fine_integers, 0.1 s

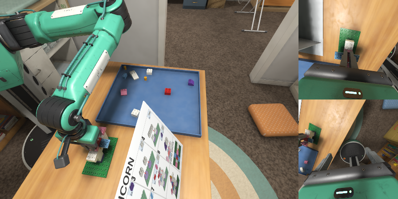R 499 10 1102, 0 0 -100, 0 -100 0, 110. L 575 298 900, -3 1 -100, -61 -79 1, 7. Base. Camera 865 385 1398, -57 29 -77, 49 87 -3
49851,1022,110176,31414,-6,6,11000,57459,29818,90041,-29660,10197,491,713,0,0,0

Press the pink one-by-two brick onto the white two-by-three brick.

49800,1019,110192,31421,-7,5,11000,57366,29930,88853,-29666,10194,493,856,6,-1,2
